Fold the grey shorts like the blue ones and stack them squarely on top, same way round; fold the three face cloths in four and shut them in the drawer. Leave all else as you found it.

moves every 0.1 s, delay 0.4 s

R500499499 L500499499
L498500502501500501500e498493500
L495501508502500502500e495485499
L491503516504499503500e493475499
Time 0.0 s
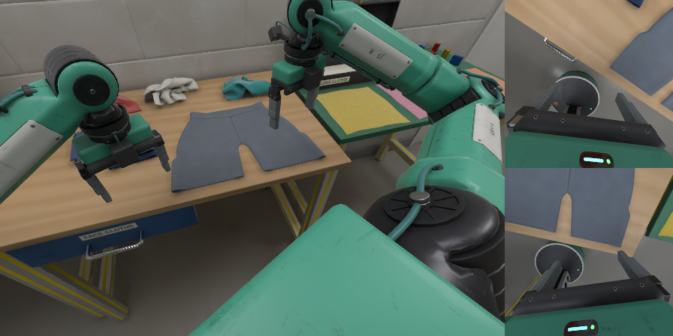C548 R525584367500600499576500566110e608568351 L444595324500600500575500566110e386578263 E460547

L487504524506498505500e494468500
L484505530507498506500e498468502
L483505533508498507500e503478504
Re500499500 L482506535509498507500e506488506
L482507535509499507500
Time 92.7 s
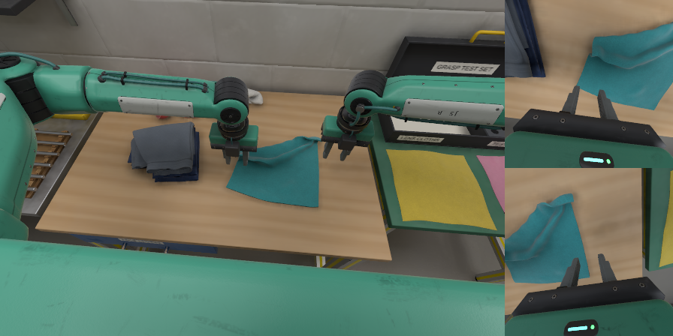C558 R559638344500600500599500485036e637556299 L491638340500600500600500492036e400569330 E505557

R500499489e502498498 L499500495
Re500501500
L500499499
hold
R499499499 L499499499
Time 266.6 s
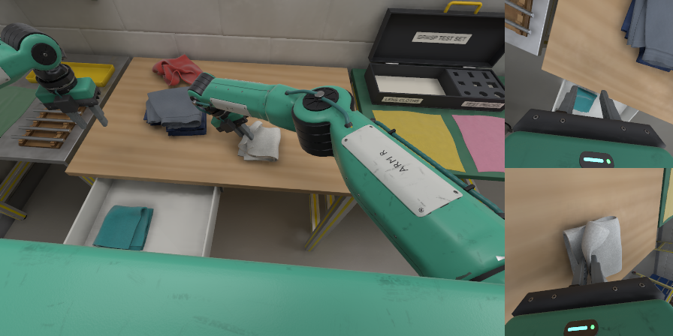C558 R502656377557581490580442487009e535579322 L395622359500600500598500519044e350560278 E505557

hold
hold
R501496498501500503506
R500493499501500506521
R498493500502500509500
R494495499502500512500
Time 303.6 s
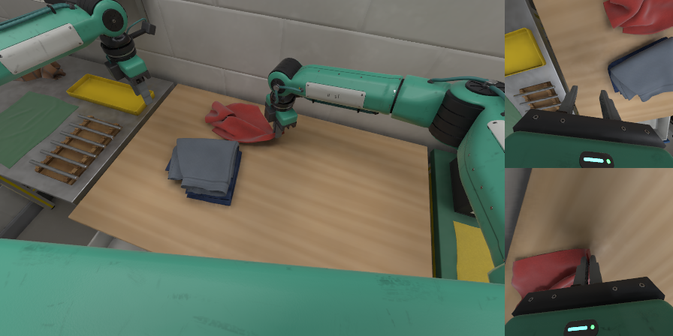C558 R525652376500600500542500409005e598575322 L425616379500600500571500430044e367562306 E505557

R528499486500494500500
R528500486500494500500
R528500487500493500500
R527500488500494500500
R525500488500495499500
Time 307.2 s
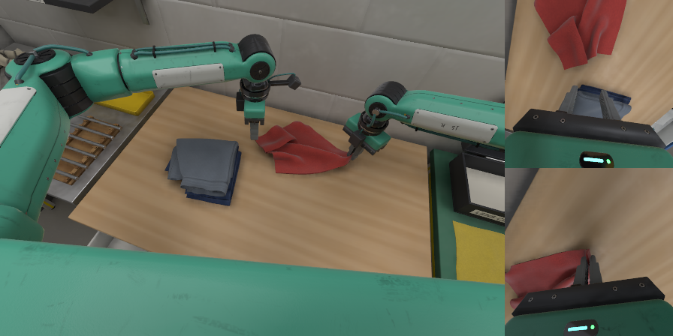C558 R581653356500600499556499417005e642569292 L505629360499600500497500400044e416571335 E505557

R506499497 L522519494501507499500
R504498498500502500500 L514514496501505499500
R502498499 L507507498
R500499499
L499499499500500500500
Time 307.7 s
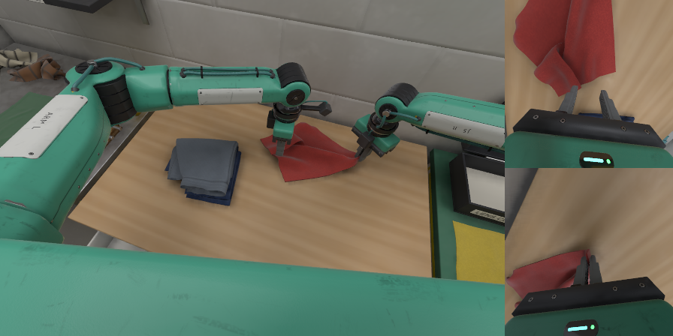C558 R586653355500600499552499414005e645569289 L523642356499600500479500402044e433577337 E505557

hold
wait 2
R498499499 L498498499
R497499499 L497498499
hold
hold
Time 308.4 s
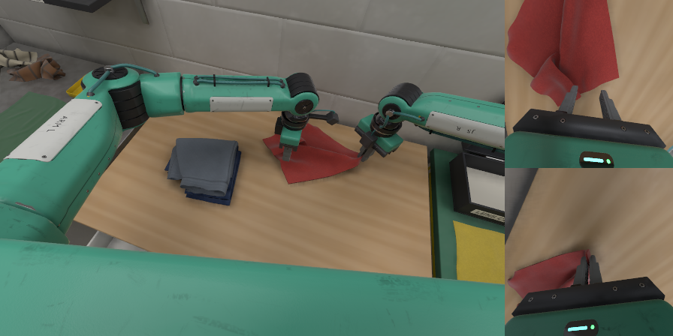C558 R587653354500600499551499414005e645569288 L527646355500600500475500403044e437579337 E505557

hold
L500500497500497500500
L502500493500494500504
L503502489501491500500
L504504487501488499500
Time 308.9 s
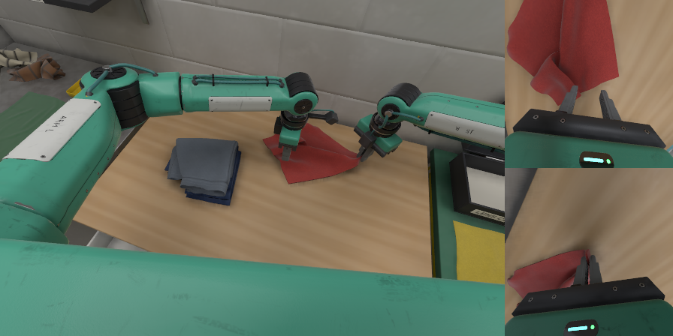C558 R587653354500600499551499414005e645569288 L527646355500600500475500403044e437579337 E505557

L504507485501485499500
L504510485502484500500
L504512485502484500500
L504513487501484500500
L503515488501486500503e506509497
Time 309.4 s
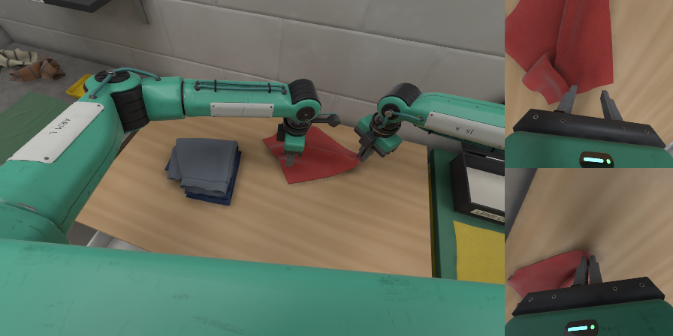C558 R587653354500600499551499414005e645569288 L529647351500600501490501400048e437581336 E505557

L502515490502489500500
L501514492502492500497
L500511495501495500500
L500505498500497500500
L499501499
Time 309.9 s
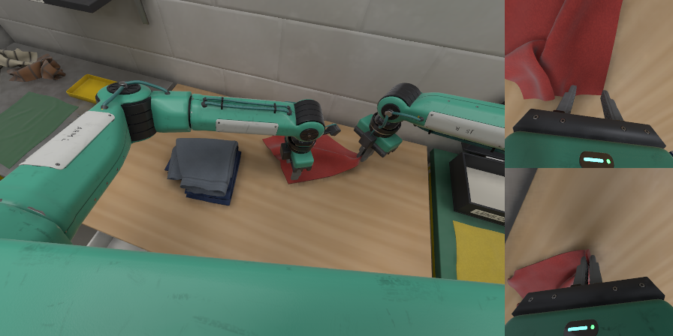C558 R587653354500600499551499414005e645569288 L531655344499600504518504402051e440586335 E505557

hold
hold
hold
hold
hold
L499501499
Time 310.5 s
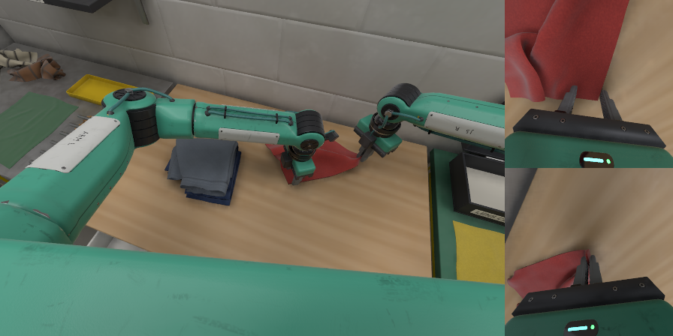C558 R587653354500600499551499414005e645569288 L532659343498600505525505403046e441589334 E505557

L499502499
L499502499
L499502499
L499502499
L499502499
hold
L499502500500500500493
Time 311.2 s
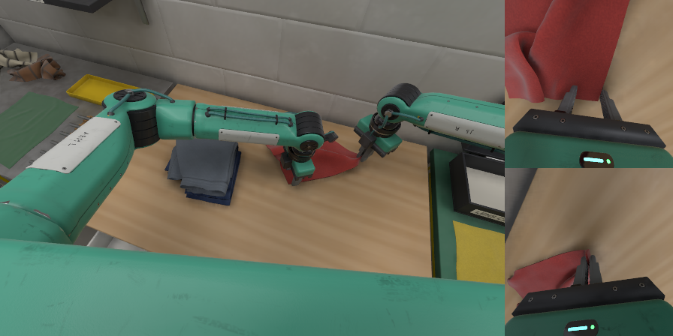C558 R587653354500600499551499414005e645569288 L532660343498600505525505403046e441590333 E505557

L499502501
L498501502501500500493
L498501503
L498501503500500500495
L498501503
L498501502500500500493
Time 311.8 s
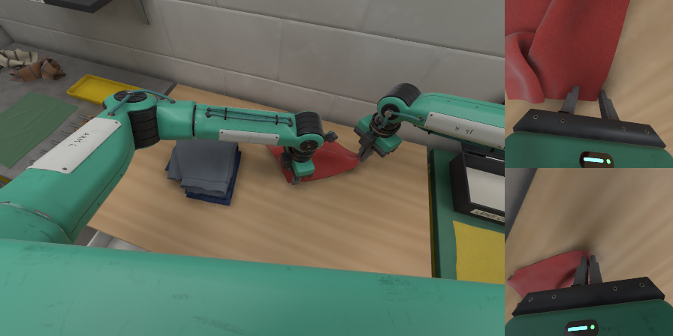C558 R587653354500600499551499414005e645569288 L532660343498600505525505403033e441590334 E505557

L498501502
L498502503501500500495
L497501503
L497501503500500500494
L497502503500500500500
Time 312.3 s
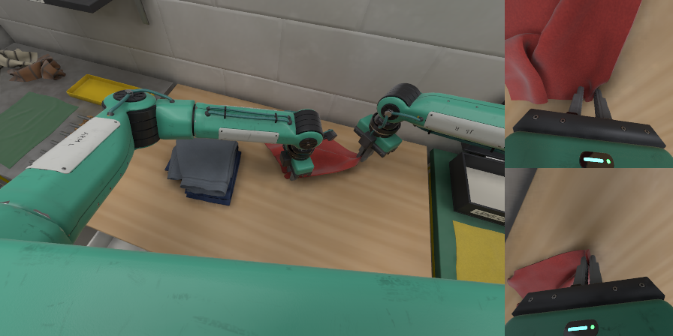C558 R587653354500600499551499414005e645569288 L531660345499600504525505403021e441590334 E505557

L498502502500500500495
L498501502
L498501503
L497502503
hold
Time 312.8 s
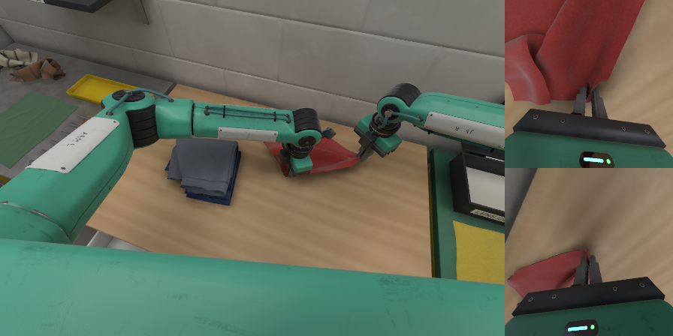C558 R587653354500600499551499414005e645569288 L531660346499600505525505403006e441590334 E505557

L498501501
hold
L498502500
hold
hold
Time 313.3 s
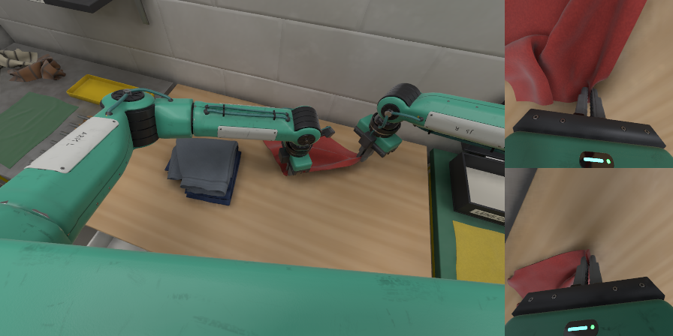C558 R587653354500600499551499414005e645569288 L531660347499600505525505403006e440590334 E505557

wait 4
R499498499501503500500 L498496500500501500500
R499498500501505500500 L498490500499502500500
R499496499500509500500 L498482500498503500490
R498493498500511500500 L499476500497504500500
R498489498501512499500 L499471501497506499500
R499485497501513499500 L499469501498506500500
R499478495500513500500 L499468502499506500500
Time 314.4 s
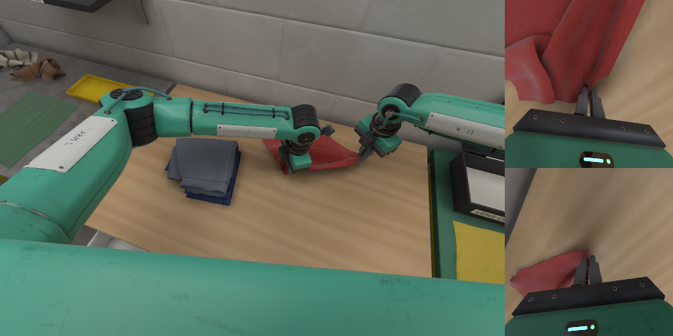C558 R587653354500600500547500412005e645569288 L530658348499600504523504403006e440589334 E505557

R500472493500512500500 L499468502500506500500
R500467492500511500500 L499469502500507500500e501480505
R500465490500511500500 L499469502500507500500
R500464490500511500500e505484494 L499470502500506500500
R499466489499511500500 L499471501500506500500
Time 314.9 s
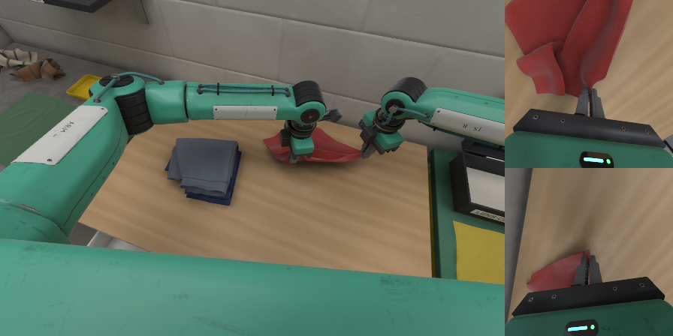C558 R587646353500600501527501404004e647567286 L530644348500600500514500401005e439582336 E505557

R499468489499510500500 L499471499500507500500
R498471487500509500500 L498472497500507500500
R498472486500507500500 L498471496500506500500
R497472484499507500500 L498472494500506500500
R497473483500507500500 L497472492500506500500
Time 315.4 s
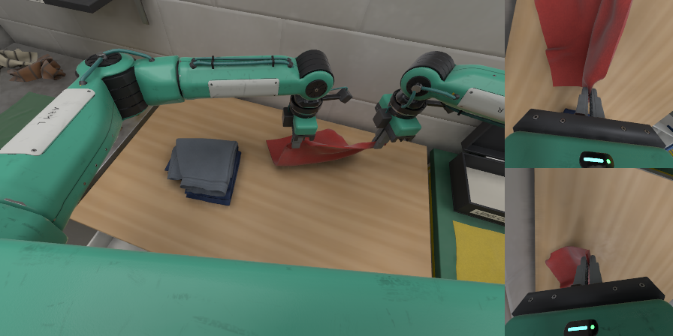C558 R587629349500600501507501400004e650560282 L530628350500600501502501400005e438572338 E505557

R496473481500507500500 L497473491500506500500
R497474480500507499500 L496474491500506501500
R496475480499507500500 L497475490500506500500
R496476480499507500500 L497476489500506500500
R495477479500507500500 L496477489500506500500
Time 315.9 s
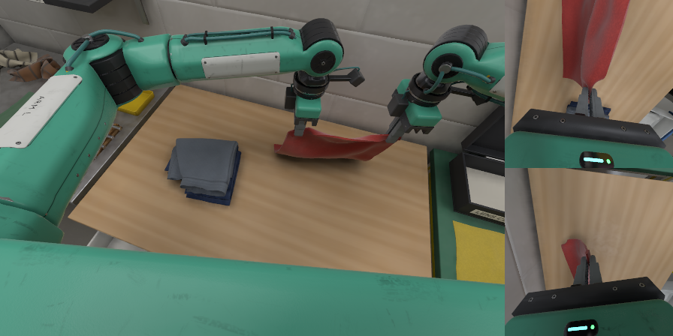C558 R586614342500600501493501400004e653555277 L530613348500600501491501400004e438565339 E505557

R495478478500506500500 L496478489500506500500e499486501
R495479477500506500500e502489492 L496478488500506500500
R494480476500506500500e503488491 L496479487499506500500
R494480475500506500500e502493493 L496480486499506500500e499483499
R494483476499505500500e502497494 L496483486500505500500e498478499
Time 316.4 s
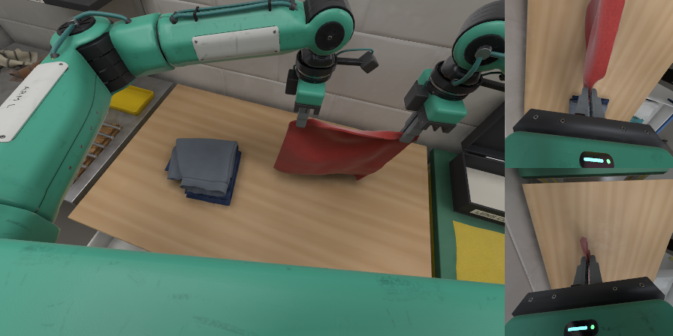C558 R584601332500600501480501402004e656551272 L529601343500600501480501402004e437559339 E505557

R494485478499505500500e502495495 L496485487500505500500e498480498
R495488482 L496488489500504500500e499489499
R496492487500503499500 L497492492
R497496492 L498495496500501500500
hold
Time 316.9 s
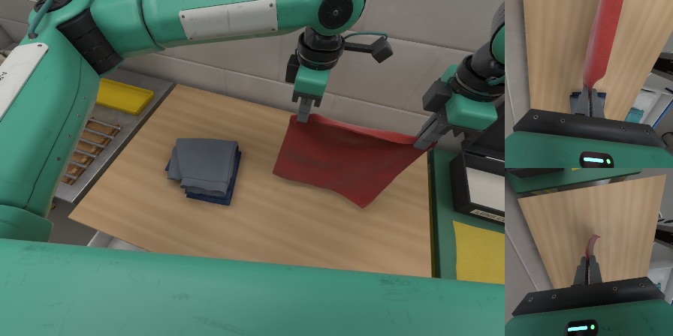C558 R582591320500600501470501405004e658547267 L527590337500600501470501404004e436549339 E505557

hold
hold
hold
hold
hold
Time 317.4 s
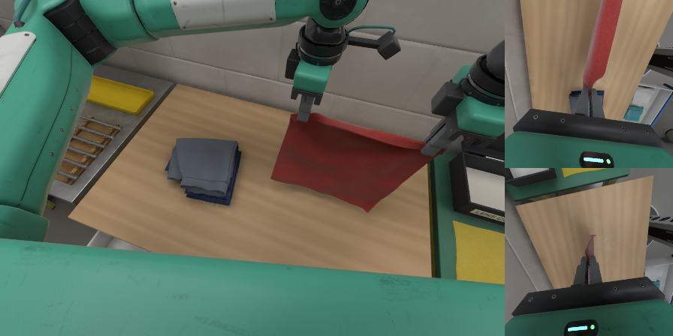C558 R580587314501600501466501406004e658545265 L527587333500600500467500406004e435546339 E505557

hold
hold
hold
hold
hold
